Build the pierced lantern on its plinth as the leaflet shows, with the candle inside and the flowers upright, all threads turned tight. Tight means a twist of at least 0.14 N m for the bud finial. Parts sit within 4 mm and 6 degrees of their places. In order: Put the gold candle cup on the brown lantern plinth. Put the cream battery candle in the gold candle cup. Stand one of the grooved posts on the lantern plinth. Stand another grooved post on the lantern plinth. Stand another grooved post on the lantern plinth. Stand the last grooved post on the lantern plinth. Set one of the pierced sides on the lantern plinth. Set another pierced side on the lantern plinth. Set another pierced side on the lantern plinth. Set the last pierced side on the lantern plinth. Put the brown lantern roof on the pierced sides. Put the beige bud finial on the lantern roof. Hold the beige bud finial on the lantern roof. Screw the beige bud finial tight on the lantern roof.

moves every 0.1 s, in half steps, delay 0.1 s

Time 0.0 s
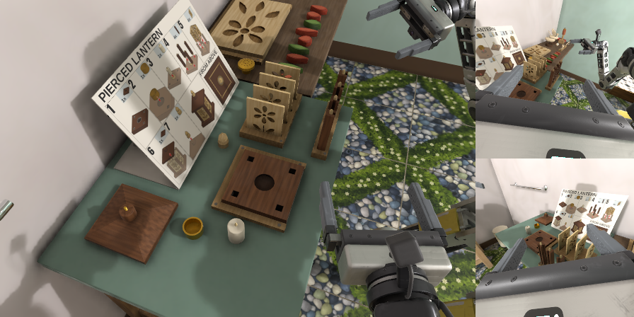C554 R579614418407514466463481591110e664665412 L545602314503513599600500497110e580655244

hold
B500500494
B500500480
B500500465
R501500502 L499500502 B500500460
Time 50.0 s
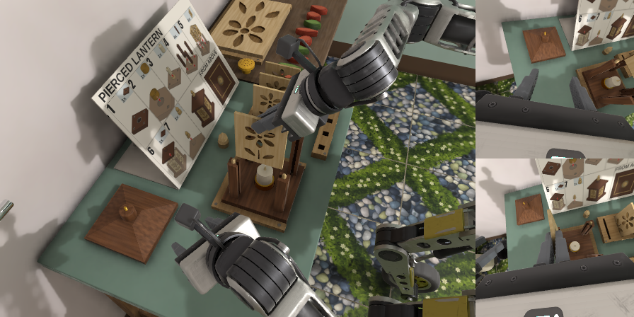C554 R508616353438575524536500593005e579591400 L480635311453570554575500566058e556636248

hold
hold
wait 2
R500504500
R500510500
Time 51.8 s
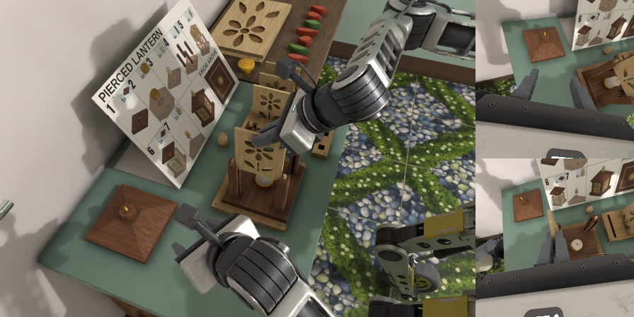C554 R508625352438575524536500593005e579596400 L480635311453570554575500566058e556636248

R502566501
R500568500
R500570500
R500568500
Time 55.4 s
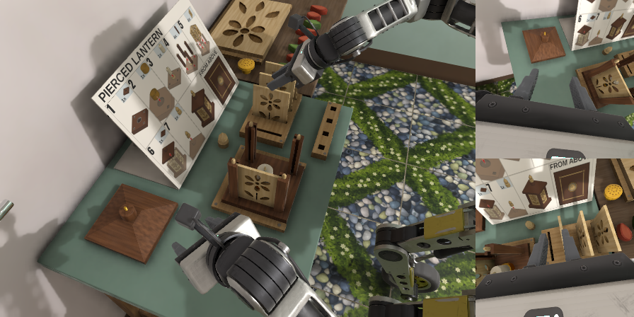C554 R520646417438574524536500593026e613608444 L481635311453570554575500566058e557636247

R493560510
R495548503
R500528500
R500512500
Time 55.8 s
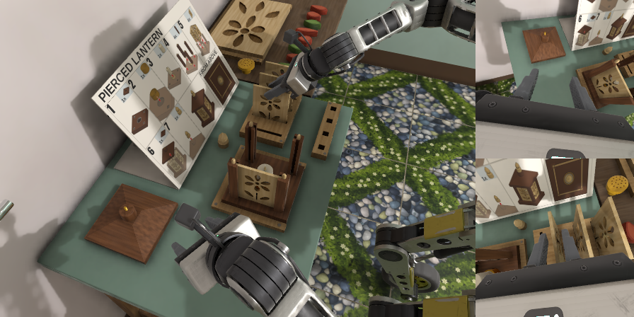C554 R519657420438574524536500593026e615613444 L480635311453570554575500566058e557636247

hold
hold
hold
R501500498500500500474
hold
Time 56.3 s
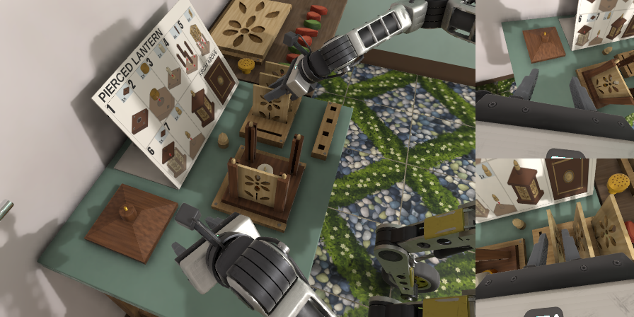C554 R519658419438574524536500593026e615613444 L480635311453570554575500566058e557636247

hold
hold
R500496500e499490502
R500486500
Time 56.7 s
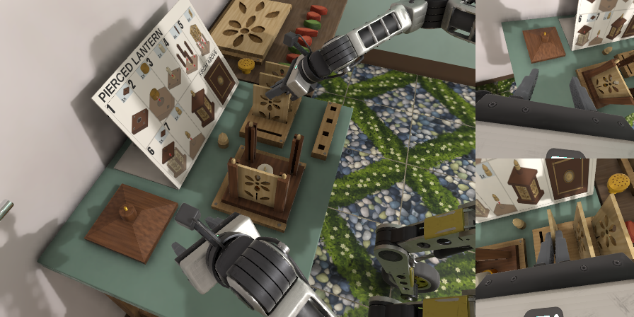C554 R519658419438574524536500593005e615613444 L480635311453570554575500566058e557636247

R499468502
R500450500
R500430500
R500412500
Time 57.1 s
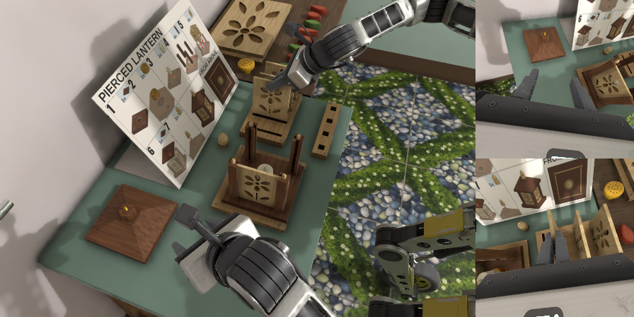C554 R519649419438574524536500593005e615610445 L480635311453570554575500566058e557636248

R500400500
R498396499
R498402493
R499412483e483454488
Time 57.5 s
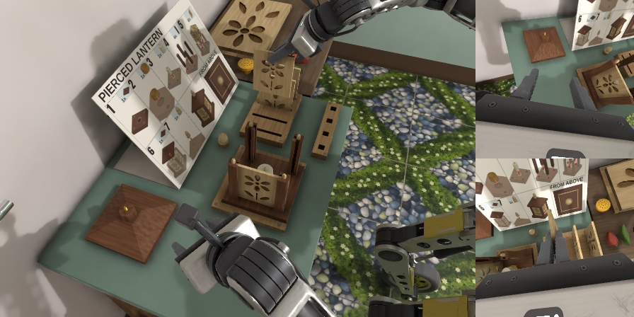C554 R519630419438574524536500593005e613602445 L480635311453570554575500566058e557636248

R498432466
R499454443
R497476422
R496490405
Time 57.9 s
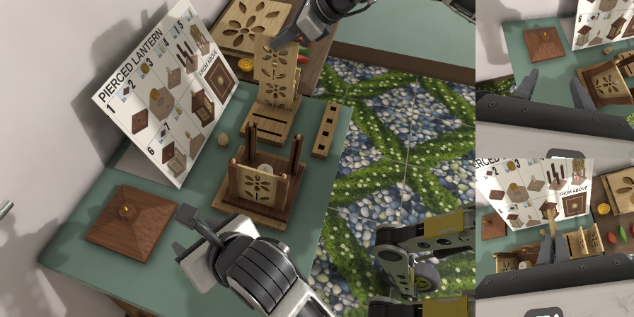C554 R519614409438574524536500593005e608594441 L480635311453570554575500566058e556636248

R496496398
R496498396
R495504408
R495512427
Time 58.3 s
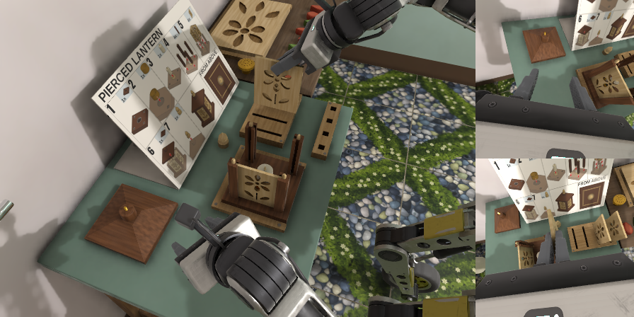C554 R519613387438574524536500593005e597591431 L480635311453570554575500566058e556636248

R498516453
R501518477
R500514492
hold
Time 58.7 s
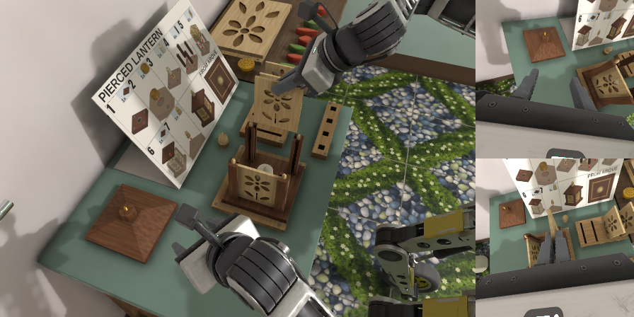C554 R518617378438574524536500593005e591591424 L480635311453570554575500566058e556636248

hold
hold
R500502500
R499508502
R499518502
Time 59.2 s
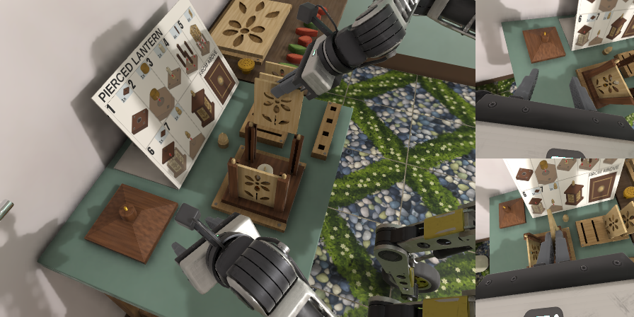C554 R518617378438574524536500593005e591592424 L480635311453570554575500566058e556636248

R500522500
R500520500
R500514500
R500506500
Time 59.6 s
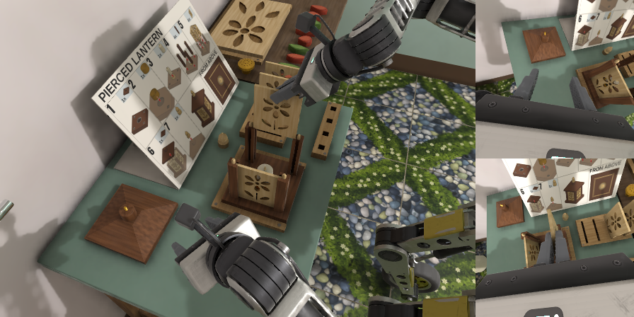C554 R518622378438574524536500593005e591594424 L480635311453570554575500566058e556636248

hold
hold
R500510500
R500522500
R500540500
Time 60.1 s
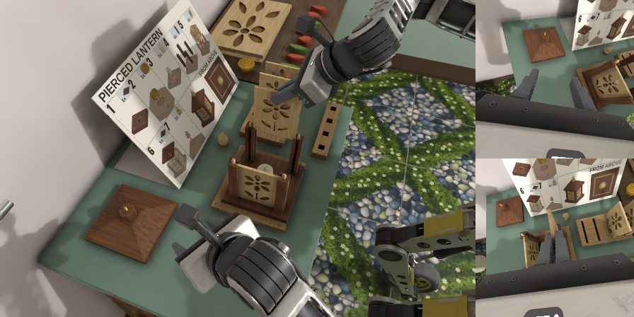C554 R518623378438574524536500593005e591595424 L480635311453570554575500566058e556636248

R500556500
R500566500
R500570500
R502570501e502528501
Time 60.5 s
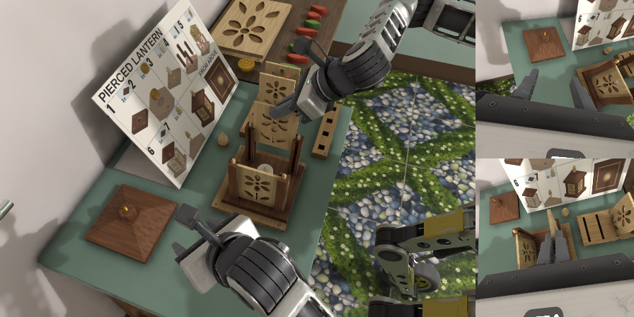C554 R518634378438574524536500593005e591601425 L480635311453570554575500566058e556636248

R500568500
R500558500
R500544500
R500526500
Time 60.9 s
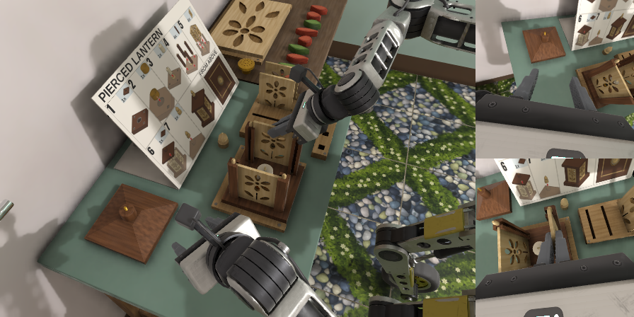C554 R518649378438574524536500593005e592607425 L481635311453570554575500566058e557636247

R500514500
R500506500
hold
hold
R500504500500500500521
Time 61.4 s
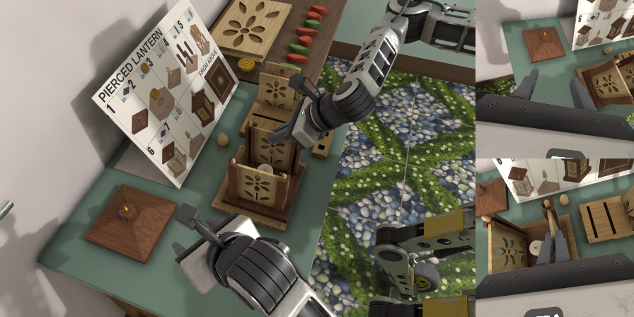C554 R518653378438574524536500593005e592609425 L481635311453570554575500566058e557636247

hold
R500500500
hold
R500492500
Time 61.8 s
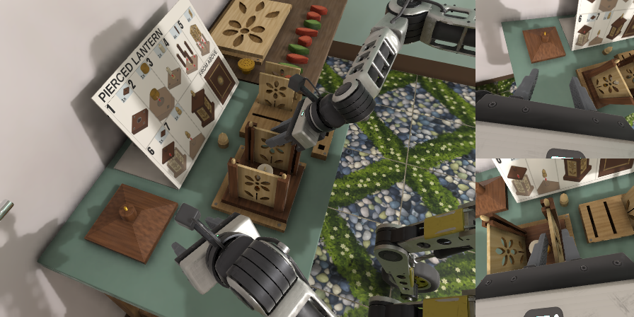C554 R518653378438574524536500593026e592610425 L480635311453570554575500566058e557636247

R502484499
R507466498
R509444497
R512440508
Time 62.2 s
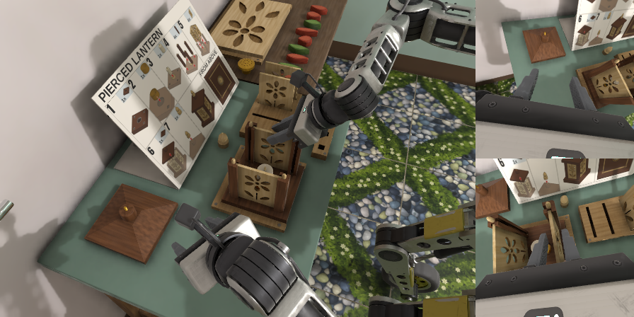C554 R519649378437574524536500593026e592608426 L480635311453570554575500566058e557636247

R513450527
R511470552
R512490577
R511504593e560496556
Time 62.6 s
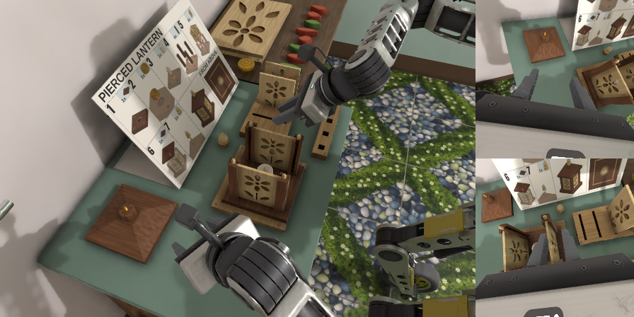C554 R521638384437574524536500593026e596603431 L480635311453570554575500566058e557636247

R511510600
R511512602
R511512600
R509512599
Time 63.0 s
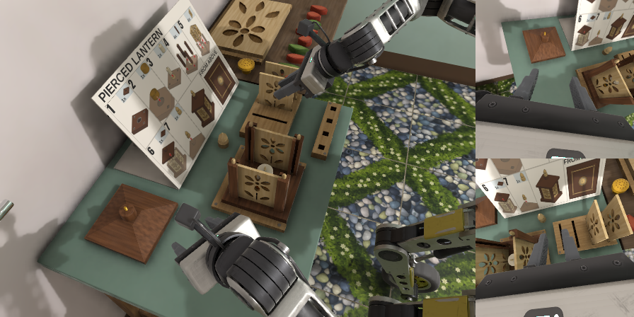C554 R523640402437574524536500593026e610603442 L480635311453570554575500566058e557636248

R508514597
R506522581
R503536559e528508511
R497548537e511510504
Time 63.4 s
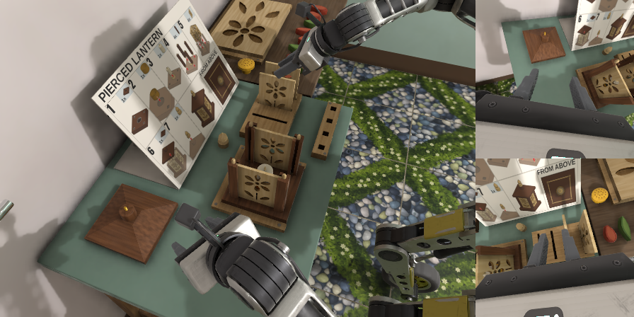C554 R525644426438574524536500593026e622605449 L481635311453570554575500566058e557636248

R493558517e499520498
R493554504e497520497
R496536499
R500518500
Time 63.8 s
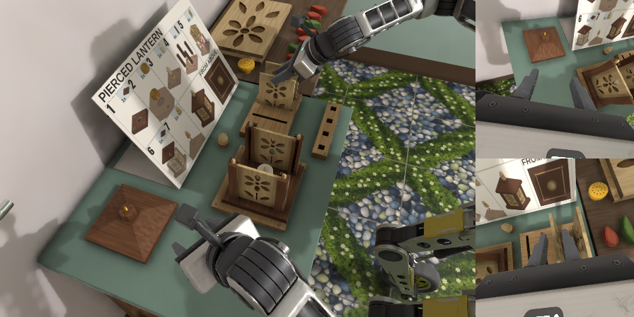C554 R524655431438574524536500593026e623608449 L480635311453570554575500566058e557636247

hold
hold
R500500500
hold
R500500500500500500474
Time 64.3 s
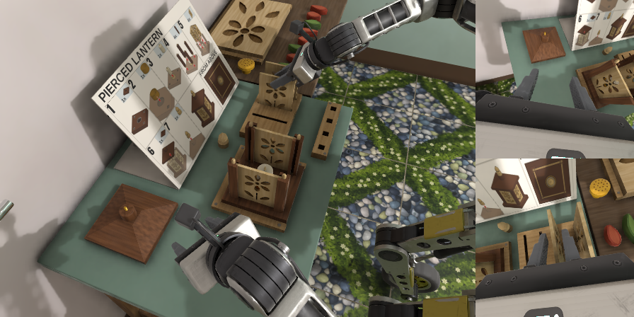C554 R524658431438574524536500593026e623609449 L480635311453570554575500566058e557636248

hold
hold
hold
R500494500
R500484500
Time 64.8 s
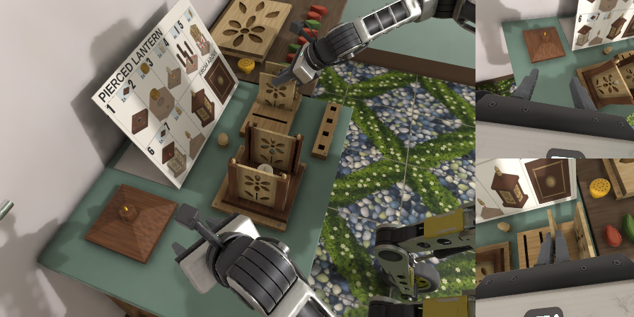C554 R524658431438574524536500593005e623609449 L480635311453570554575500566058e557636248

R499466498500498500500
R497446495500494500500
R495424488500484500500
R493410481500472500500
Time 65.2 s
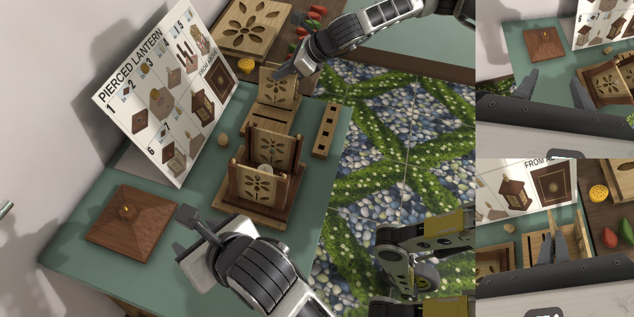C554 R524650430437574523534500594005e623607449 L480635311453570554575500566058e557636248

R491402476500464500500
R489400476500462500500e500460500 Le499500502
R490404472500462500500
R489414467500462500500
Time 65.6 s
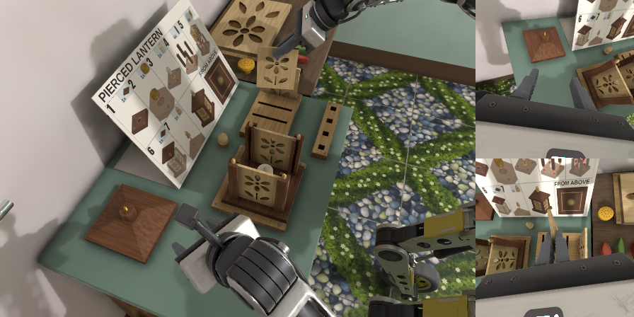C554 R522629426433574506510500600005e624599450 L480635311453570554575500566058e557636248

R485436462500462500500
R481460454502464501500
R477478445502464501500
R476490440500462500500
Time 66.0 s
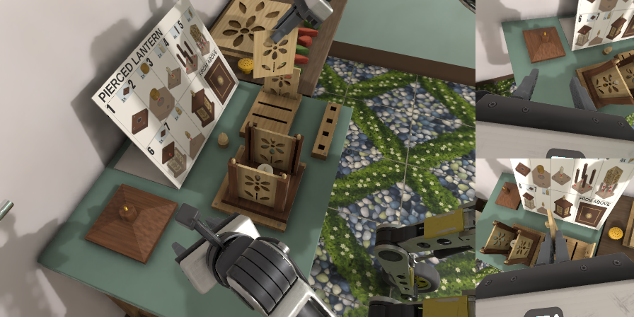C554 R519615417434574487481500598005e620595448 L480635311453570554575500566058e557636248

R475498438500462500500
R475500438499464502500
R477500439499464502500
R477500439500462500500
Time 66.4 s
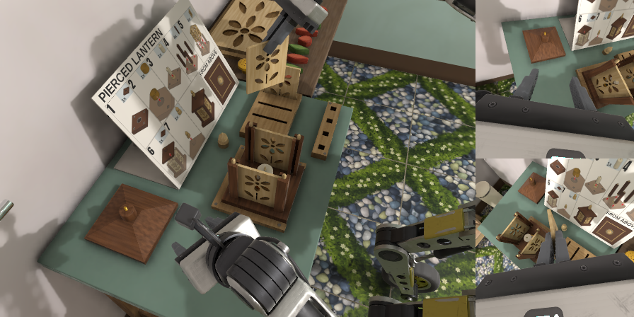C554 R513613403440574469454500589005e611595443 L480635311453570554575500566058e557636248

R477500439500462500500
R477500439500464500500
R479500439500464500500
R479498439500462500500
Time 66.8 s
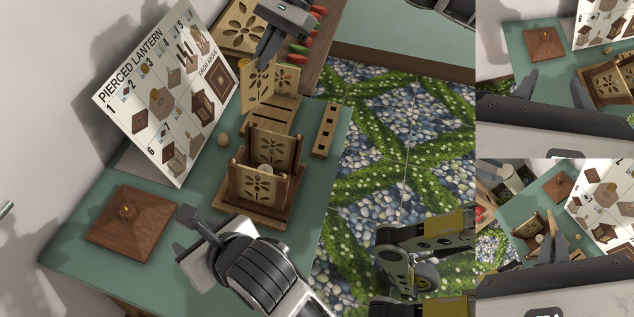C554 R509613389452574453430500572005e600596435 L480635311453570554575500566058e557636248

R478498441500462500500
R478498441502464501500
R479502445501468502500
R483510453499474502500
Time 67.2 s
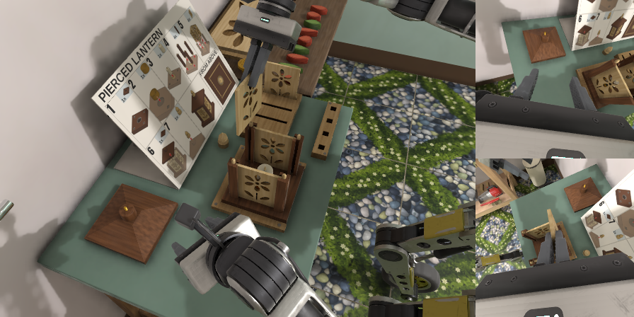C554 R504613376468574442413500549005e589595422 L480635311453570554575500566058e557636248

R489516467500484500500
R493518483
R497514495500498500500
hold
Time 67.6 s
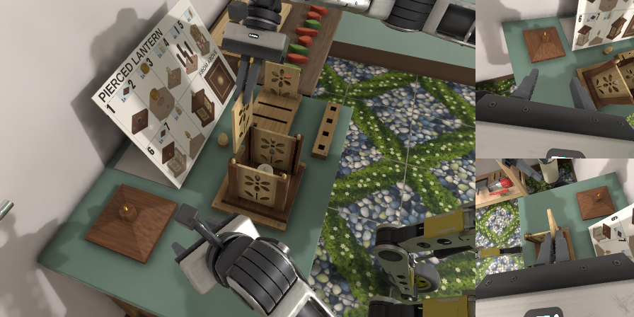C554 R501616368475574438407500537005e584595413 L480635311453570554575500566058e557636248

hold
hold
R500502500
R500504500
R500510500
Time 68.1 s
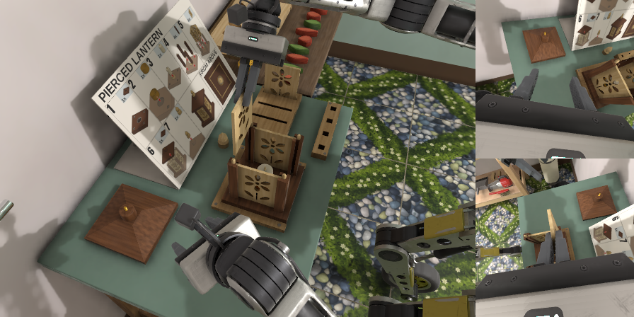C554 R501617368476574437407500536005e584595412 L480635311453570554575500566058e557636248

R500516500
R500520500
R500518500
R500512500
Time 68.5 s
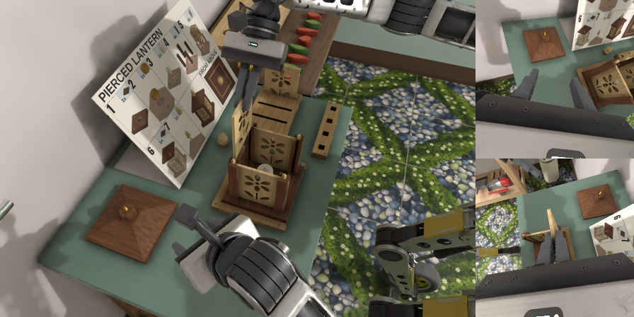C554 R501620368476574437407500536005e584597413 L480635311453570554575500566058e557636248

R500508500
hold
hold
hold
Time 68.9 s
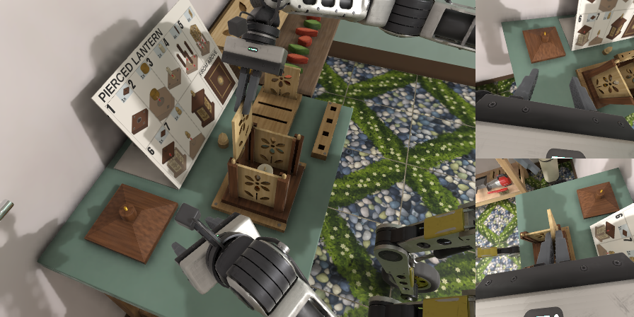C554 R501622368476574437407500536005e584598414 L480635311453570554575500566058e557636248

R500508500
R500522500
R499542502
R499556502
R500566500
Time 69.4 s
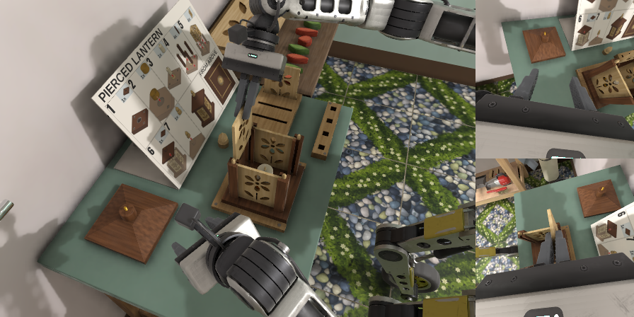C554 R501627368476574438407500536005e584601414 L480635311453570554575500566058e557636248

R501568498
R500570500
R499568502
R499558502
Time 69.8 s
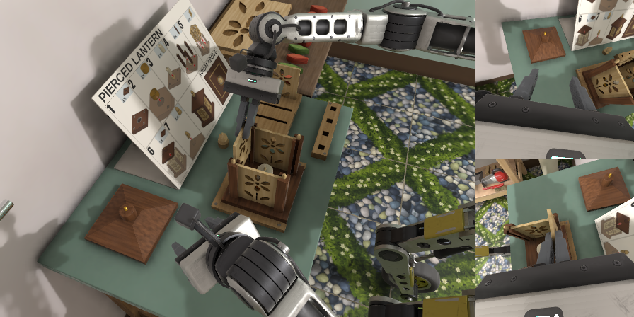C554 R501642368476574437407500536005e585609415 L480635311453570554575500566058e557636248

R500544500
R501528498
R501514498
R500504500
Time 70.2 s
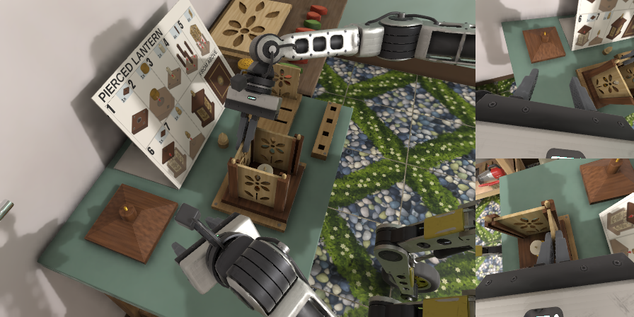C554 R501653368476574437407500536005e586614414 L480635311453570554575500566058e557636248

hold
hold
R500504500501500498521
hold
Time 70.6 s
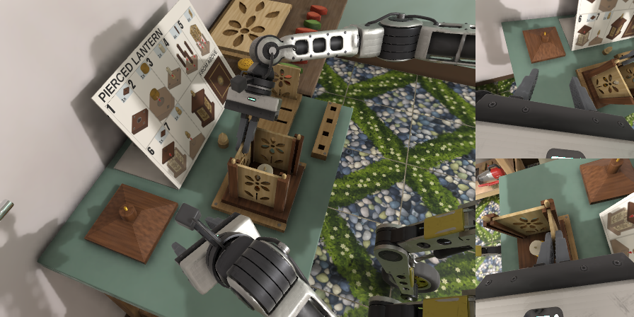C554 R501653368476574437407500536005e586614414 L481635311453570554575500566058e557636248

hold
hold
R500492500
R501480502
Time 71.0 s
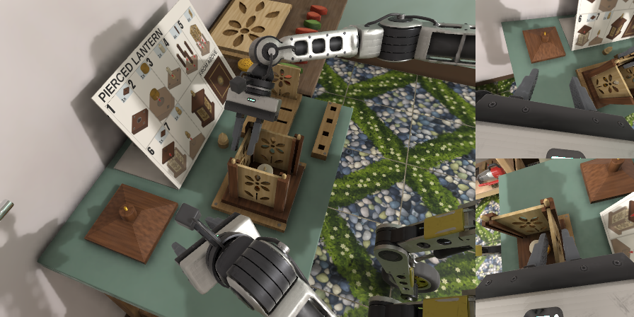C554 R501653368476574438407501536026e586614414 L480635311453570554575500566058e557636248

R504462507
R505440512500502500500
R507436519500506500500
R510450528500514500500
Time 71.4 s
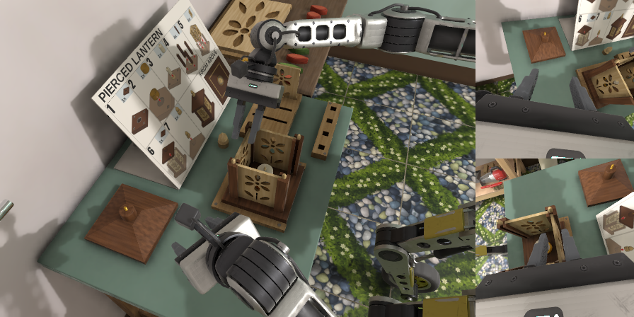C554 R502643370475574438407500537026e586610416 L480635311453570554575500566058e557636248

R515470540500522500500
R518488550500530500500
R521502555500534500500
R521506555498536499500e554498556
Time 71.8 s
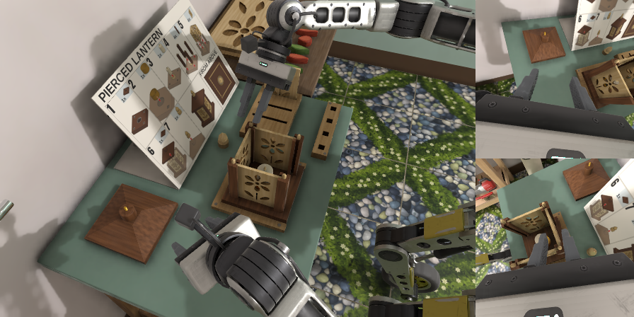C554 R506638380464575444416500554026e593608427 L480635311453570554575500566058e557636248

R520504556498536499500
R520504556500536500500
R520506556500536500500
R522504557500536500500
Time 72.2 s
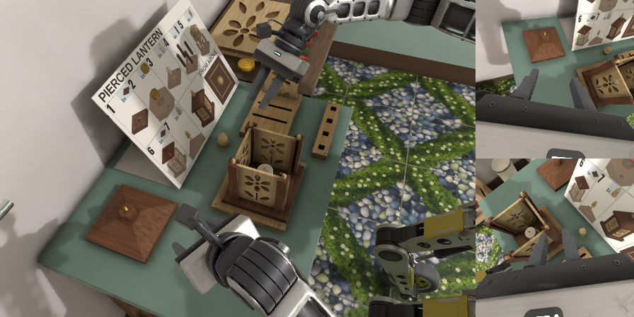C554 R510639392450574456435500576026e604607438 L480635311453570554575500566058e557636248

R522504557500536500500
R522504557500538500500
R522506557500538500500
R524506558500536500500
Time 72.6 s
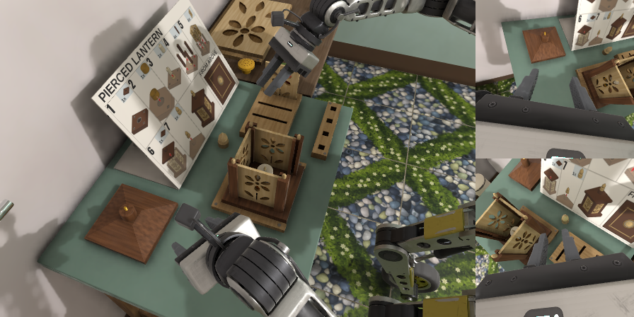C554 R515640405439574472459500591026e614606445 L480635311453570554575500566058e557636248

R524504560500536500500
R524504560501536498500
R524506558501536498500
R526506558500538500500
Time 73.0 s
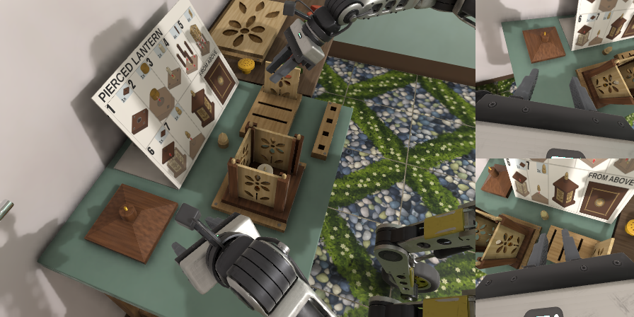C554 R520641418434574490486500599026e623605449 L480635311453570554575500566058e557636248

R526506558500538500500
R526504558500536500500
R526506558500536500500
R527506556500536500500e521492506
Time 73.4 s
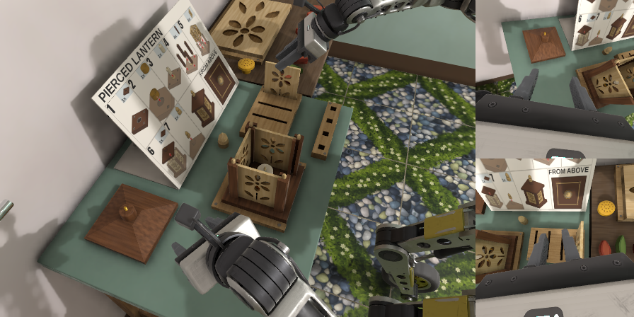C554 R526642431434574509514500599026e629605451 L480635311453570554575500566058e557636248

R520516550500532500500
R511528539500524500500
R504546526501514498500
R496558513
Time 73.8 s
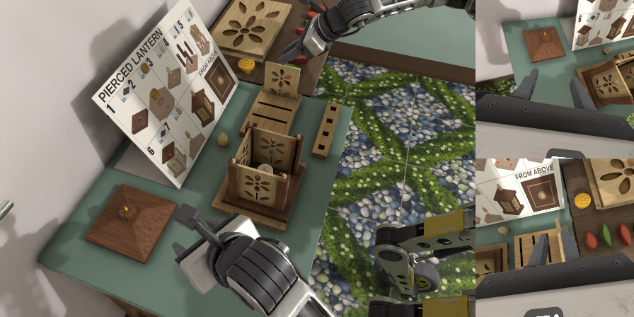C554 R529647442437574523535500594026e632606452 L480635311453570554575500566058e557636248

R494558505
R498542501500500500500
R500520500
R500506500
